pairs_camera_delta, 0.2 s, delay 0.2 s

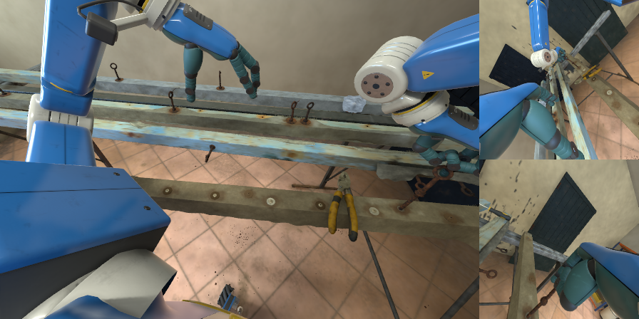R 373 23 335, 31 74 59, 74 20 -64, 0, tips 21 44 80, 17 47 124, 6 44 74. L -34 -125 350, 8 55 83, -100 8 5, 96, tips 15 13 123, 21 -106 124, 4 -107 125. Camera 1509, 0 -69 -72

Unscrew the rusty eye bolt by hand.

R: position x=-25 y=+8 z=-9 rotation rx=-0.1 ry=+0.0 rz=-0.1 grip=+1 thumb thumb_x=+0 thumb_y=+0 thumb_z=+0 index index_x=+0 index_y=+2 index_z=+1 middle middle_x=+0 middle_y=+0 middle_z=+0 | L: position x=-2 y=-2 z=+3 rotation rx=-0.1 ry=+0.1 rz=-0.1 thumb thumb_x=+0 thumb_y=+0 thumb_z=+0 index index_x=+0 index_y=+0 index_z=-1 middle middle_x=+0 middle_y=+0 middle_z=+0
